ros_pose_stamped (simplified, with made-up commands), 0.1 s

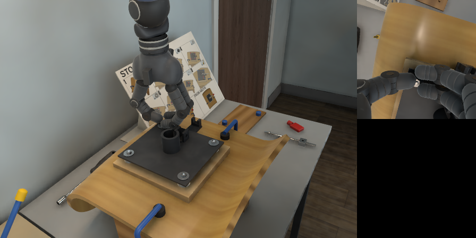R 485 -701 231, -1 0 -100, -77 63 1, 0, tips 0 -12 159, 15 7 158, -15 13 160. Base. Camera 601 -107 625, -21 -81 -54, -95 29 -7
pose: {position: {x: 0.4848, y: -0.7009, z: 0.2307}, orientation: {x: 0.428, y: -0.904, z: -0.002, w: 0.003}}
gripper: {position: 0.0000}
thumb: {thumb_x: 0.0000, thumb_y: -0.0125, thumb_z: 0.1588}
index: {index_x: 0.0152, index_y: 0.0069, index_z: 0.1578}
middle: {middle_x: -0.0152, middle_y: 0.0125, middle_z: 0.1604}
base: {forward: 0.0000, left: 0.0000, turn_left: 0.000}

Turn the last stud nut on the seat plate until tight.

pose: {position: {x: 0.4818, y: -0.6990, z: 0.2300}, orientation: {x: 0.226, y: -0.974, z: -0.003, w: 0.003}}
thumb: {thumb_x: 0.0000, thumb_y: -0.0066, thumb_z: 0.1557}
index: {index_x: 0.0152, index_y: 0.0073, index_z: 0.1576}
middle: {middle_x: -0.0152, middle_y: 0.0065, middle_z: 0.1573}
